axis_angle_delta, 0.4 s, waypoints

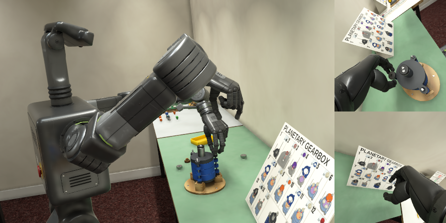R 415 -240 352, 0 0 -100, 70 -71 0, 21, tips 15 22 124, 15 72 126, 6 44 74, -10 40 66, -22 39 59. L 530 34 139, 0 1 -100, 3 100 1, 24, tips 15 -25 124, 25 -64 126, 6 -65 126, -10 -43 56, -22 -41 51. Base. Camera -137 -1047 628, 40 88 -24, 89 -44 -12

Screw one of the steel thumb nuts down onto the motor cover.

right position: 0.0 -0.1 0.0; rotation: -0.62 -0.72 -0.33 0.1; gripper: 2.1; thumb: 0.0 0.0 0.0; index: 0.0 -0.1 0.0; middle: 0.0 0.0 0.0; ring: 0.0 0.0 0.0; little: 0.0 -0.1 -0.1
left position: 0.0 0.0 0.1; rotation: -0.01 -0.01 1.00 39.5; gripper: 2.9; thumb: 0.0 0.1 0.0; index: 0.0 -0.4 0.0; middle: 0.0 -0.3 0.0; ring: 0.0 0.0 0.3; little: 0.0 0.0 0.3
base: 0.1 0.0 0.0
